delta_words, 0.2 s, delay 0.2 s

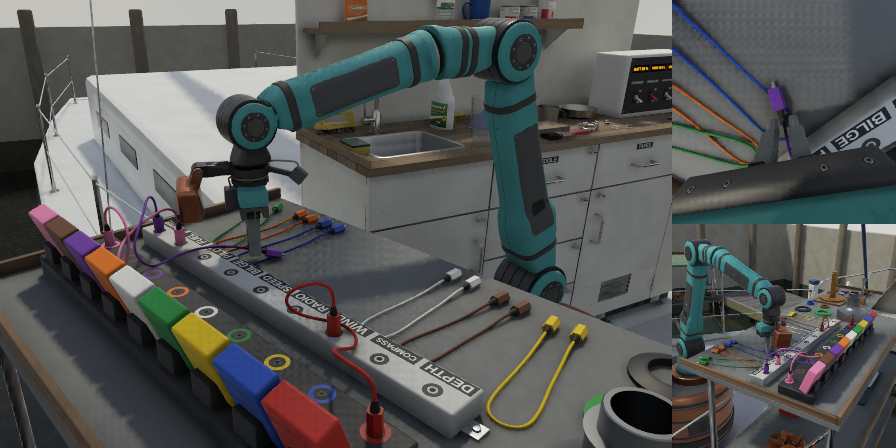R -146 406 910, 1 100 0, 24 0 -97, 15. Camera 436, 0 37 93, 100 0 0

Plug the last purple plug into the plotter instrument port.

R right 1 close 15
